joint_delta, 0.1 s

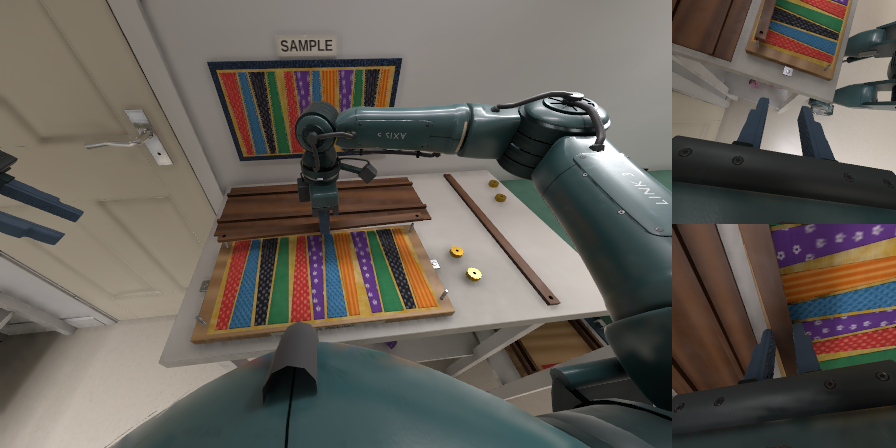R joints 96 19 -95 92 -84 87 -18, 458 -34 68, 0 0 -100, -100 0 0, 21. L joints 135 83 -120 102 -50 89 116, 385 342 193, 3 -57 -82, -100 -6 0, 35. Torso joints 334. Base. Head -8 45. Camera 110 -11 415, 70 -10 -71, -14 -99 0

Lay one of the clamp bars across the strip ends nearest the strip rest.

R499488502492500497524496 B500500500
